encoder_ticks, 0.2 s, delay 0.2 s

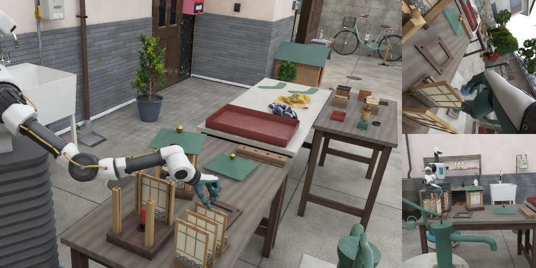R joints 42 42 57 48 -58 -59, 592 -608 976, 26 -38 -89, 90 43 8, 26, tips 15 26 124, 24 68 125, 6 68 125, -10 40 66, -21 39 60. Torso joints 392. Base. Camera -142 -1511 1758, 54 74 -40, 83 -56 8
2523,2528,2697,2595,1387,1376,26,15,26,124,24,68,125,6,68,125,-10,40,66,-21,39,60,392,0,0,2048

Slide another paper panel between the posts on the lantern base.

2527,2518,2671,2594,1404,1359,18,15,30,124,24,64,125,6,64,125,-10,40,65,-21,39,60,392,0,0,2048
